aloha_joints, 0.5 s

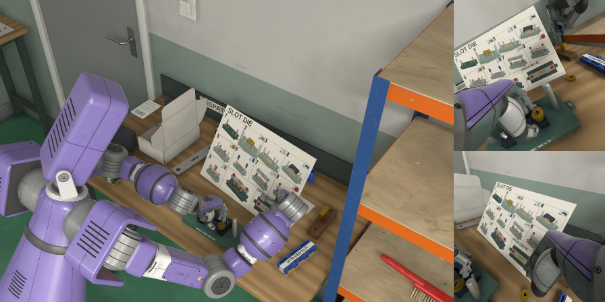R joints 61 27 11 80 53 -94 -12, 575 -305 153, -9 39 -92, 97 26 1, 0, tips 21 44 80, 18 47 124, 6 43 74, -10 40 66. L joints 89 3 -91 92 22 -83 96, 485 -151 67, 7 -13 -99, -100 0 -7, 29, tips 14 -24 124, 23 -68 125, 7 -69 125, -10 -40 66. Torso joints 442. Base. Camera -361 -878 1398, 58 47 -67, 62 -78 -1
[1.548, 0.044, -1.591, 1.614, 0.389, -1.456, 1.669, 0.31, 0.014, -0.024, 0.124, 0.023, -0.068, 0.125, 0.007, -0.069, 0.125, -0.010, -0.040, 0.066, 1.058, 0.473, 0.190, 1.399, 0.933, -1.635, -0.210, 0.00, 0.021, 0.044, 0.080, 0.018, 0.047, 0.124, 0.006, 0.043, 0.074, -0.010, 0.040, 0.066, 0.442, 0.000, 0.000, 0.000]

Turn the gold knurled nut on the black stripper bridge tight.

[1.545, -0.058, -1.601, 1.524, 0.387, -1.464, 1.681, 0.30, 0.015, -0.025, 0.124, 0.024, -0.066, 0.125, 0.007, -0.069, 0.125, -0.010, -0.041, 0.065, 1.058, 0.474, 0.191, 1.403, 0.934, -1.637, -0.208, 0.00, 0.021, 0.044, 0.080, 0.017, 0.048, 0.124, 0.006, 0.043, 0.074, -0.010, 0.040, 0.066, 0.442, 0.000, 0.000, 0.000]
